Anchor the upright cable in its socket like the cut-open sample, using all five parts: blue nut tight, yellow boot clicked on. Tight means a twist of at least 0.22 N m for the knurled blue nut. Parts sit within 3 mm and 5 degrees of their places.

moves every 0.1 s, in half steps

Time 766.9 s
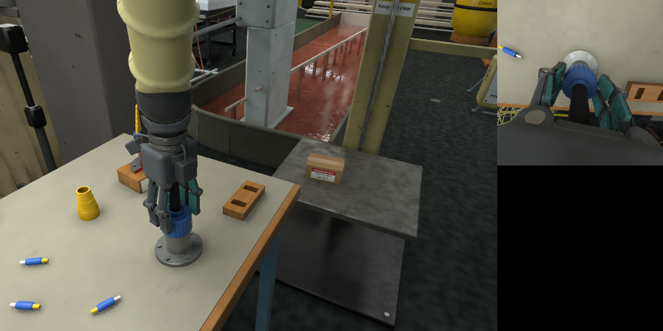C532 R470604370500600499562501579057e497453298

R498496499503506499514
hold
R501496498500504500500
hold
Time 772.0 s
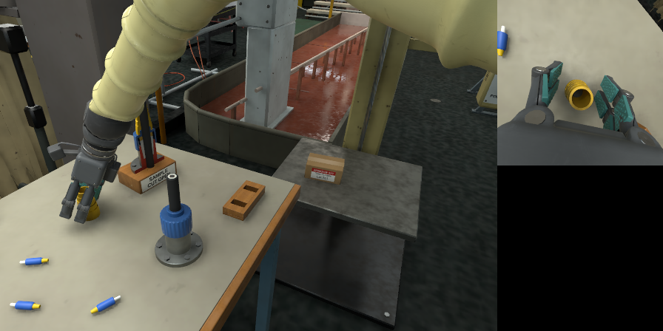C532 R412619394457590499496500600069e504490332

R501498498500500500460
R500500500500500500460
R500500500500500500460
R500500500500500500490
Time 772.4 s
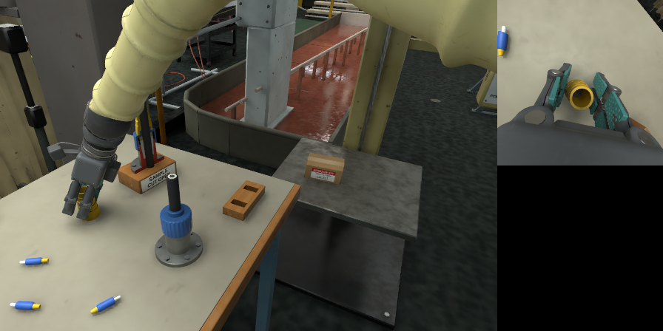C532 R412619394457590499496500600041e505490332

R500500500500500500490
R500492500500500500490
R501478498
R509458495500498500500
R522442491500496500500
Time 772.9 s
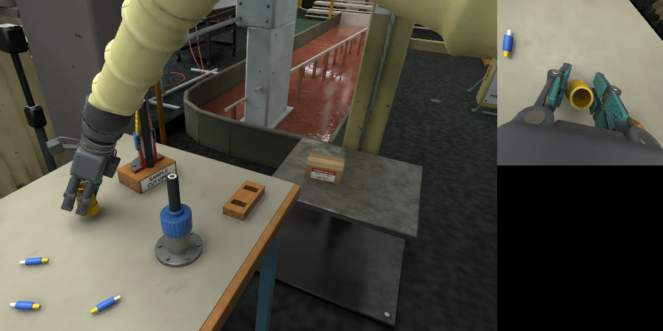C532 R413615394457590499496500600041e506485331

R540434486500492500500
R559432482498488499500
R574428475498486499500e567412507
R582424472499486497500e573408504
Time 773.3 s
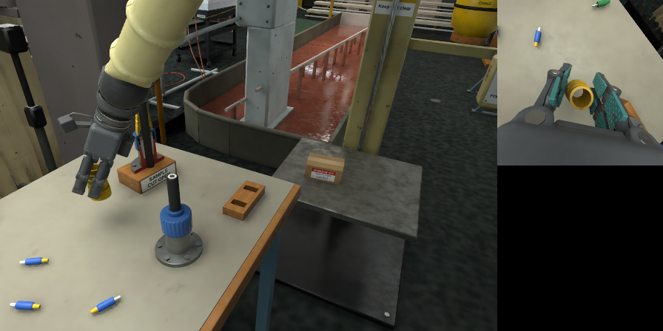C532 R423602390457590496490499599041e517468332

R585420469499484497500e576408498
R586418467498482499500
R585420469498482499500
R587422470497484496500
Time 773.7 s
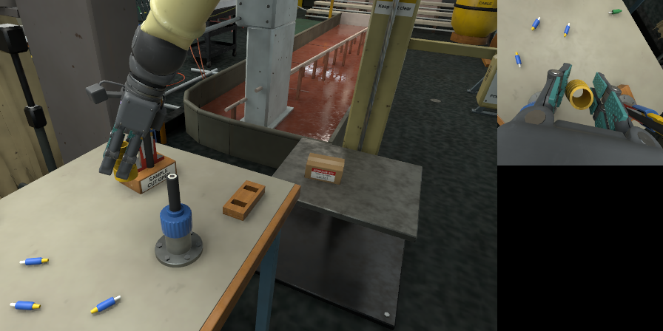C532 R444582383458590491476499597041e535448331

R592432468497484496500
R598446466499482497500
R595466467498484499500
R577488472498488499500
